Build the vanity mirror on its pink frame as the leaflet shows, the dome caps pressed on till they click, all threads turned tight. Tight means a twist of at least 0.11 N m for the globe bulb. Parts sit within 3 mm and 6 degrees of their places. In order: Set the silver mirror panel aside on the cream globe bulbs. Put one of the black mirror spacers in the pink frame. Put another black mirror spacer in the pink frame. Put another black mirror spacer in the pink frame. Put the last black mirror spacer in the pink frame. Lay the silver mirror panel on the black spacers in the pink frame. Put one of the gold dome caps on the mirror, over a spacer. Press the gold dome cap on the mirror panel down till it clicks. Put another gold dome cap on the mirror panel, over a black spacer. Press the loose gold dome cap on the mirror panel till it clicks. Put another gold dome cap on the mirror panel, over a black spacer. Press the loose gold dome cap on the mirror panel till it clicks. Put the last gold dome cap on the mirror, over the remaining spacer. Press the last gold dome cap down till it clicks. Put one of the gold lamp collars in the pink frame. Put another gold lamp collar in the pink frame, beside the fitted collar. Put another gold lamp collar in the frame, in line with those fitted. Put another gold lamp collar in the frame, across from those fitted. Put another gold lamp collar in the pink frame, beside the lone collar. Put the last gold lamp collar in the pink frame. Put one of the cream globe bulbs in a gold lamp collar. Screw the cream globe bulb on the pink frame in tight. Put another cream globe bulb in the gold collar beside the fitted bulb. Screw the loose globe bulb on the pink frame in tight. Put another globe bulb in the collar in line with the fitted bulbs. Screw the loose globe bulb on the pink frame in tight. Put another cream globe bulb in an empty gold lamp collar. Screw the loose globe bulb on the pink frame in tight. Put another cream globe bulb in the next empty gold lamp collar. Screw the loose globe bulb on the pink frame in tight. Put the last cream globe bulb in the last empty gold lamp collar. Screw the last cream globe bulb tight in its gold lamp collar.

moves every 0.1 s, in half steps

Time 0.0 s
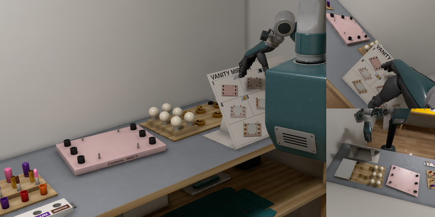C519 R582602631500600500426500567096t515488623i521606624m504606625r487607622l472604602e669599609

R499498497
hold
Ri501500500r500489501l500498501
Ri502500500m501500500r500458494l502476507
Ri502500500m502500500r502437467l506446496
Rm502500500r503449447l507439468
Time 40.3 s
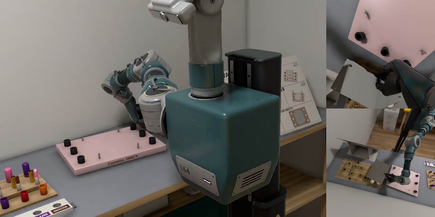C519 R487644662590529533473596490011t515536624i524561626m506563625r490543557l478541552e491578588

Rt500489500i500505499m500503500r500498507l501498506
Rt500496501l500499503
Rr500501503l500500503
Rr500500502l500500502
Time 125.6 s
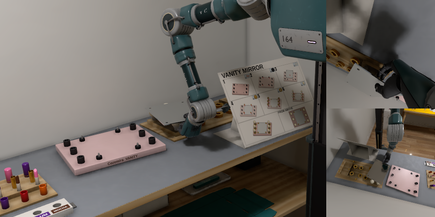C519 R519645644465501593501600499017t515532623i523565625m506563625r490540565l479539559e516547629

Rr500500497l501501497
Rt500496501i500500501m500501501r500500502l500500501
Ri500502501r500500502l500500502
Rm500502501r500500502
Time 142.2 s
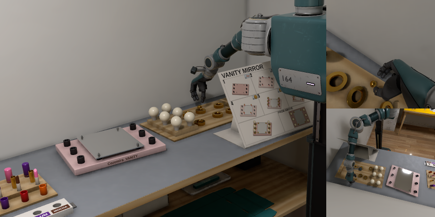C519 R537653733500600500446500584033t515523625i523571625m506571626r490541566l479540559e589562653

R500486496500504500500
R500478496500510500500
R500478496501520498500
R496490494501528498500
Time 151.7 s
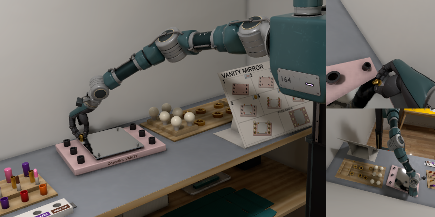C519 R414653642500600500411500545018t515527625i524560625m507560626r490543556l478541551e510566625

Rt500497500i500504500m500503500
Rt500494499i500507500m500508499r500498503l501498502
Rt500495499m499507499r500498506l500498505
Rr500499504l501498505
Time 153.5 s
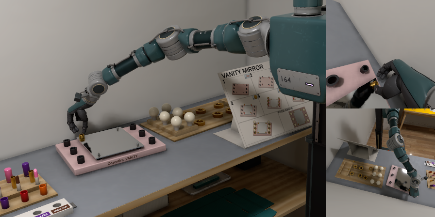C519 R413648642500600500411500545022t515528624i524565625m506565625r490540566l479539560e511564626

Rt500505500i500495500m500495500
Rt499504500i500495500m500495500
Rt499504500i500495500m500495500
Rt500504500i500495500m500495500
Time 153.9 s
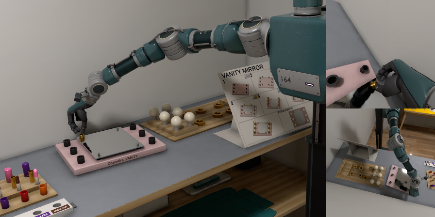C519 R413648642500600500411500545012t515533624i524560626m506560625r490540566l479539560e511564626

Rt500505500i500494500m500495500
Rt500505500i500494500m500495500
Rt500505500i500494500m500495500
R505502498t500505500m500496500
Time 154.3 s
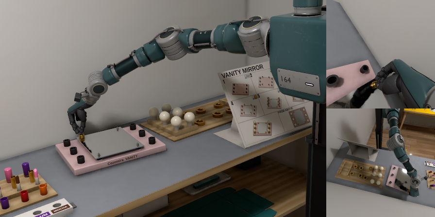C519 R413648642500600500411500545000t515539625i524552626m506553625r490540566l479539560e511564626

R505522498t500502499i499498499m500499499
R507538498t500507498i499496499m500497499r500500499l500500499
R507536498t501510497i498496498m500495498r500500497l501500497
Rt501512496i499495498m499494498
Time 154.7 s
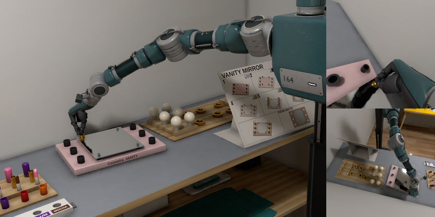C519 R413649642499600499411499545000t515542624i524550626m506551625r490540566l478539559e510566624

R500534500m499494497r500500497l501501497
Rr500500497l501500497
Ri498495498l500500498
R500524500t501507498i499498499m500498499
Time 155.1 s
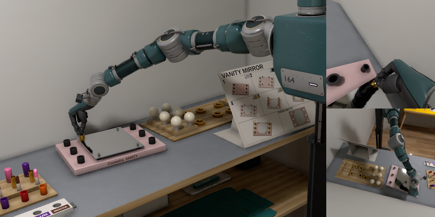C519 R414650642499600499411500545000t515543624i524550625m506550625r490540562l479539555e510566624

R500506500t500496500i501508501m501507500r500500502l500500502
R500496500t500485501i501514501m501515501r500501504l500499503
R503492499t499482501i500517500m500518501
R508490495t499482501r500500502l500500502
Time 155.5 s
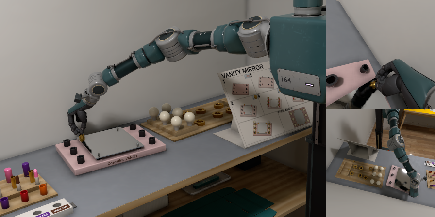C519 R413650643501600500411501545015t516533624i525562626m507563625r490540564l479538557e510565626

R512488492t499490500i499507499m500506500r500500502l500500502
R512492492t500497500
R510500495500500500500t500501500l500500501
R507508498e489504489
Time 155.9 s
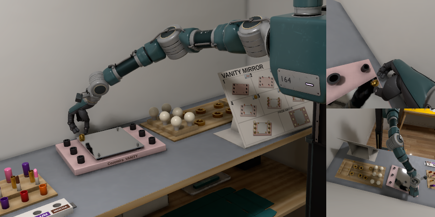C519 R414649642500600500411500545030t515523624i524569625m507569625r490540566l478538559e512564627

R504514500
R503516497
R506516496
R507510498
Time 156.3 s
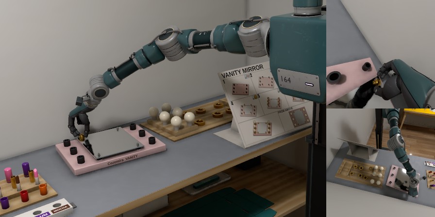C519 R414652642500600500411500545029t515524624i524569625m507569625r490541566l478539559e510565625

hold
hold
Rt500501500m500499500
Rt500505500i500495500m500495500
hold
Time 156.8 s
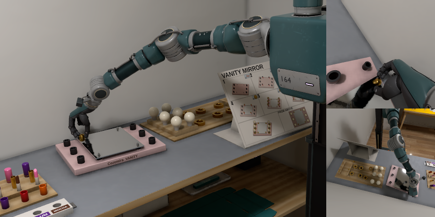C519 R414653642500600500411500545027t515526624i524568625m507567625r490541566l478539559e510565625

Rt500505500i500495500m500495500
Rt500505500i500495500m500495500
Ri500495500m500495500
Rt500499500i500495500m500494500
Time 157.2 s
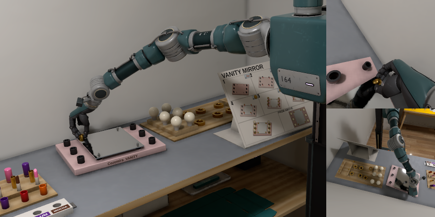C519 R414653642500600500411500545017t515529625i524562625m507561626r490541566l478539559e510565625

Rm500499499
Rt500505499i499499500m500498499r500500499
R506498496r500500498l501501498
R506496496r500500497
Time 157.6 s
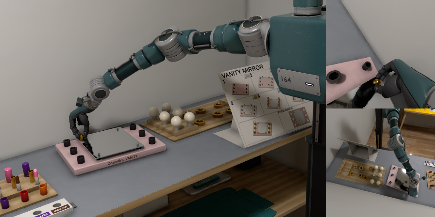C519 R414653642500600500411500545016t515529625i524561626m507561626r490541565l479539559e510565625

R505494498
R505492498i500499499l500500499
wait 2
Rr500500499
Rt500502500i500499500m500499500
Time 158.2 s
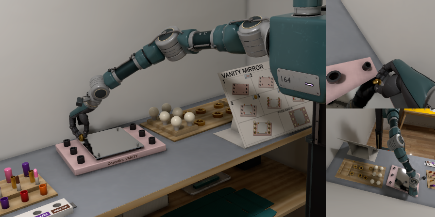C519 R414652642500600500411500545016t515530625i524561625m507561626r491540563l479539557e510565626

Rt500499500i500501500m500501500r500500501
Rr500500501
R505496498t500498500i500502500m500502500
Rt500498500i500503500m500503500
Rt500497500i500504500m500504500
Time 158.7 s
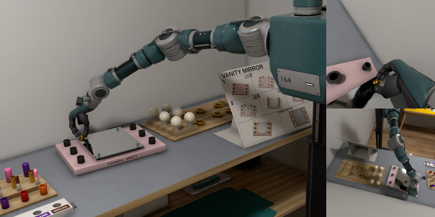C519 R414652642500600500411500545021t515528625i524563625m507563626r491540564l479539557e510565626

Rt500494499i500507500m500508499r500500501l500500501
Rt500496499m500506499r500500502l500500502
hold
Rl500500502
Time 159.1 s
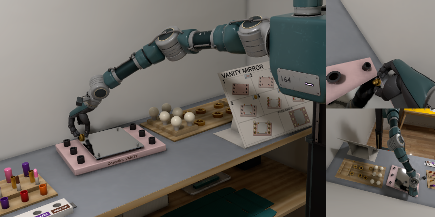C519 R414652642500600500411500545032t515523624i524570625m507571625r491540565l479539559e510565626

hold
hold
R505488498
R505474498
R515460501500504500500
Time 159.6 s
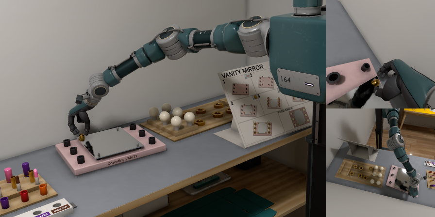C519 R414650642500600500411500545032t515523624i524570625m507571625r491540566l478539560e511564626

R530454505500510500500
R556456517500524500500
R584468527500536500500
R606480535500546500500
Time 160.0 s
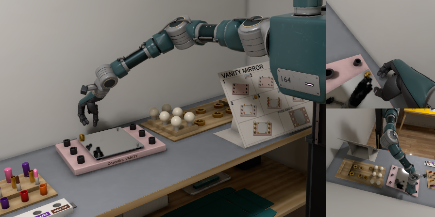C519 R424642645500600500418500558032t515523624i524570625m507571625r491540566l478539560e520557635

R618488540498550499500
R621490541498554499500
R623492542498556499500e561474536
R625494542501556498500
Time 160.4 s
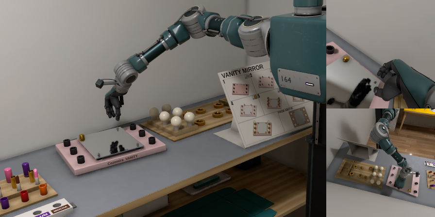C519 R450640655499600499449500586032t515523624i524570625m507571625r491540566l478539560e534550645

R625496542501556498500
R624498544499554497500
R624500544499554497500
R624500544499556497500
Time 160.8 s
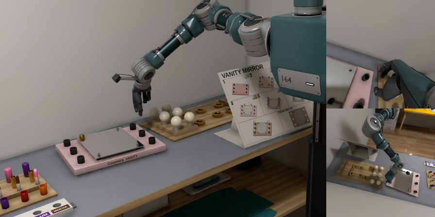C519 R475639664500600500484500599032t515523624i524570625m507571625r491540566l478539560e546544649

R625500542499556497500e553482513
R623498542498556499500e555486512
R623500542500556500500e554486510
R621500543501556498500e551484506
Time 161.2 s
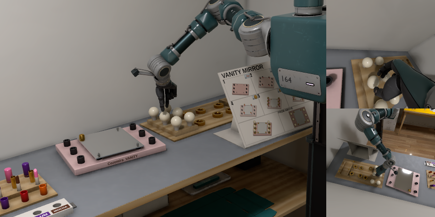C519 R499639673499600500524500597032t515523624i524570625m507571625r491540566l478539560e558539652

R621500543499554497500e554486505
R621500543499554497500
R621500541501554498500
R621500541501554498500
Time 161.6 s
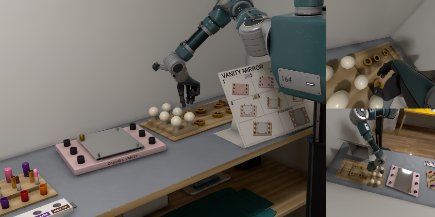C519 R524639682500600500558500581032t515523624i524570625m507571625r491540566l478539560e570536653

R621500543500556500500e551498500
R619502542500556500500e551506500
R619504540500554500500e549510499
R619506540501554498500e550512497
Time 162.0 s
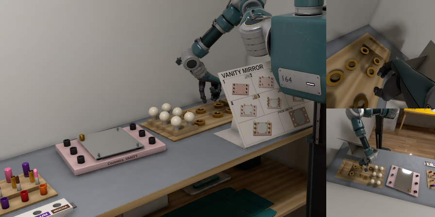C519 R548640691499600500585501553032t515523624i524570625m507571625r491540566l478539560e582535652

R619506540501554498500
R618508540500554500500
R619510540500554500500
R616514539500552500500
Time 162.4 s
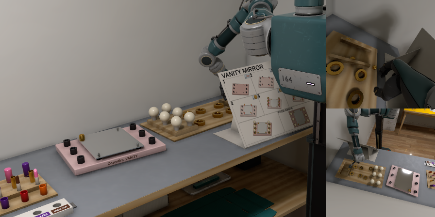C519 R570642699499600500598501522032t515523624i524570625m507571625r491540566l478539560e592539651

R606518535499548497500
R589524529501540498500
R569532521501532498500
R544536512500522500500
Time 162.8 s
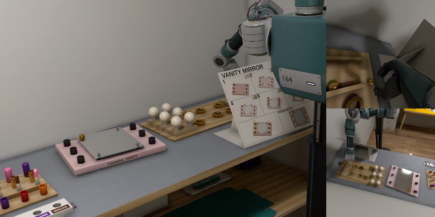C519 R590648706500600500600500490032t515523624i524570625m507571625r491540566l478539560e597547651

R518536504500510500500
R504524500
R499510497
hold
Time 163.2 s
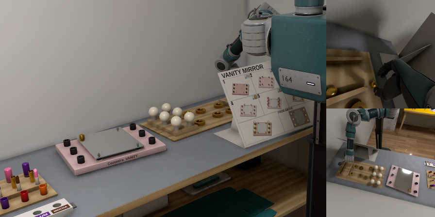C519 R591652707500600500599500488032t515523624i524570625m507571625r491540566l478539560e596553651

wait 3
R497498497
R495500496
hold
hold
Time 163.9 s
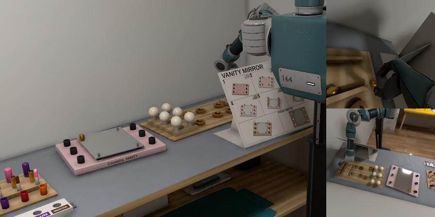C519 R591652707500600500599500488032t515523624i524570625m507571625r491540566l478539560e596553652

hold
R497510497
R497524497
R497534497
R500534496
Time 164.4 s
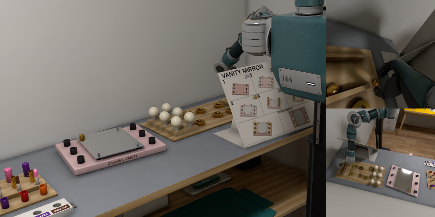C519 R590657707500600500599500488032t515523624i524570625m507571625r491540566l478539560e595556652

R500524496
R500516496
hold
hold
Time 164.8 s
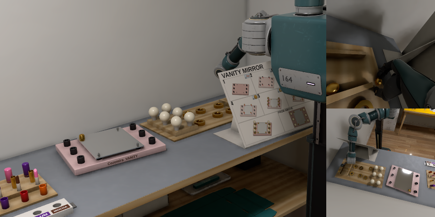C519 R590660707500600500599500488032t515523624i524570625m507571625r491540566l478539560e594560652

Rt500502500i500497500m499497500
Rt500504500i500495500m499495500
Rm500495500
Rt500504500i500495500m500495500
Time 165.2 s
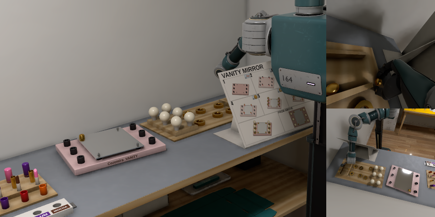C519 R590660707500600500599500488025t515526624i524567626m506566625r491540566l478539560e594560652

Rt500504500i500494500m500495500
Ri500494500m500495500
Rt500504500i500493499m500495500
Rt500504500i500493499m500495500
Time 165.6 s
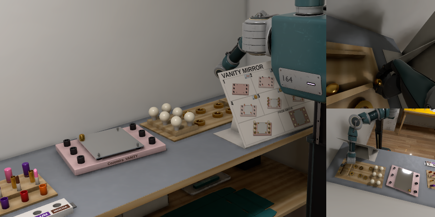C519 R590660707501600500599499488018t515529624i524562626m506561626r491540566l478539560e594560652

Rt500499500i500494500m500500499
Rt500502500i499499500m500498499
Rt501507498i499498499m500496498r499500499l500500499
Rt501511497m500495498r499500497l501500497
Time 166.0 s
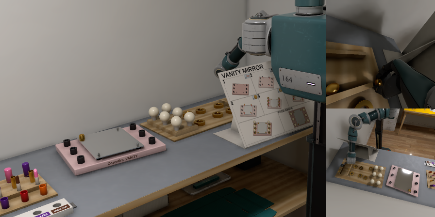C519 R590660707500600500599500488015t515529624i524559626m506560625r490540565l478539559e594560652

R500498496i499497499
R501486496t501509498i499496499m500495499r500500497
R500470496r500500497l501500498
R491450495500498500500l501500498
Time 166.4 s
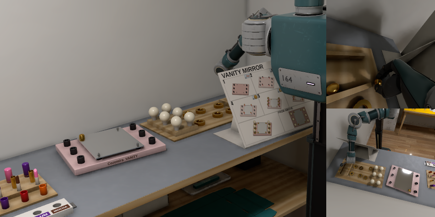C519 R590657707500600500599500488015t515530624i523559626m507560626r490540561l479539556e594558652

R480436490500494500500m499494498r500500497l500500498
R452436480500484500500r500501497l500500498
R421444471500476500500
R395456461500468500500m500495498r500501498l500501498
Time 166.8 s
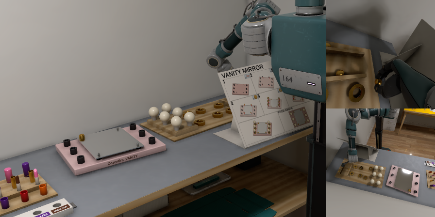C519 R579645703500600500600500500015t515530624i523559626m506560626r490541558l479539554e594546652

R385464455500464500500
R380474449500462500500
R382480445500462500500t500509498r500501499l500501498
R382484443500460500500
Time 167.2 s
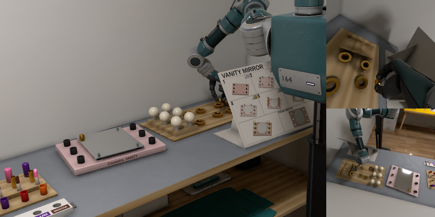C519 R555640693501600500596499527015t515530624i523559626m506560626r490542557l478541552e584538652

R383486441500460500500e445500505
R382490439499460502500r500501499l500501500
R383492437499460502500
R386494434500460500500
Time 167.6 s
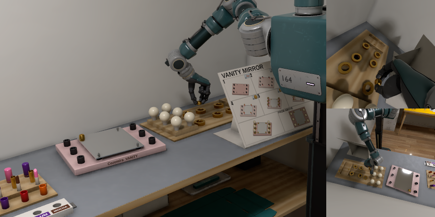C519 R531638681500600500585500553015t515530624i523559626m506560626r490543556l478542551e573537653

R387494430500460500500e430516499
R389496426499460502500e435518497
R391496425499460502500e434520494
R392498423502460501500e424526491
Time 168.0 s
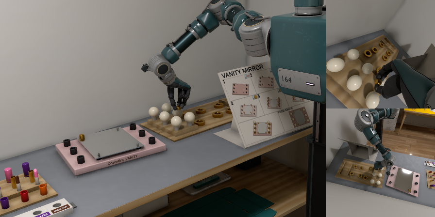C519 R511638668500600499569500572015t515530624i523559626m506560626r490543556l478542551e560540652

R393500421502460501500e426526487
R394500418500460500500e423526482
R399500417500460500500e425528478
R399500415500460500500e427532477
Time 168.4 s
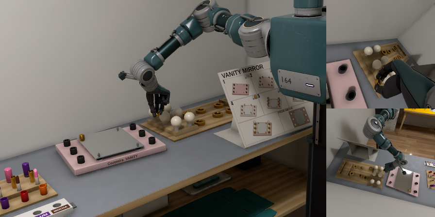C519 R487638650501600500543500590015t515530624i523559626m506560626r490543556l478542551e545545649

R402502414499460502500
R403502410499460502500
R408502410500460500500
R409502406500460500500
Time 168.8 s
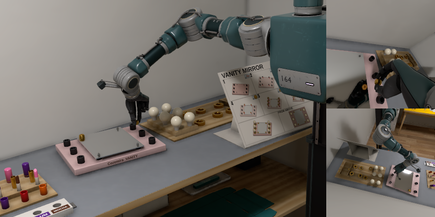C519 R467639632501600500516500599015t515530624i523559626m506560626r490543556l478542551e530552643

R412502405499460502500
R414504404499460502500
R417506403501460503500
R422508405501464503500
